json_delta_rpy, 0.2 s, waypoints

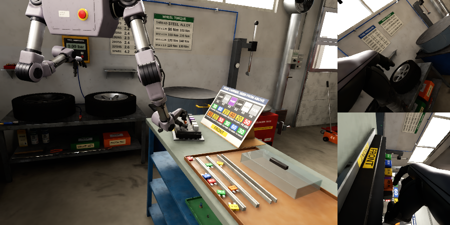R 231 -511 74, 32 -85 -43, 92 17 36, 24, tips 16 20 108, 23 74 110, 5 43 74, -11 40 66, -27 38 59. L 409 287 309, 47 8 -88, -88 10 -46, 96, tips 15 12 123, 26 -105 124, 5 -106 125, -16 -106 122, -40 -102 103. Base. Camera -1001 -590 508, 94 15 -29, 18 -98 5

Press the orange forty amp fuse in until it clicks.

{"right": {"position": {"x": -4.2, "y": -2.1, "z": 12.9}, "rotation": {"roll": -0.2, "pitch": 1.6, "yaw": 0.0}, "grip": 0.23, "thumb": {"thumb_x": 0.0, "thumb_y": -1.7, "thumb_z": 0.0}, "index": {"index_x": 0.0, "index_y": -5.7, "index_z": -0.9}, "middle": {"middle_x": 0.0, "middle_y": 0.0, "middle_z": 0.1}, "ring": {"ring_x": 0.0, "ring_y": 0.0, "ring_z": 0.1}, "little": {"little_x": -0.2, "little_y": -0.1, "little_z": 0.1}}, "left": {"position": {"x": -0.9, "y": 1.4, "z": 0.4}, "rotation": {"roll": 0.1, "pitch": 0.0, "yaw": 0.0}}, "base": {"forward": -0.1, "left": -0.2, "turn_left": 0.0}}
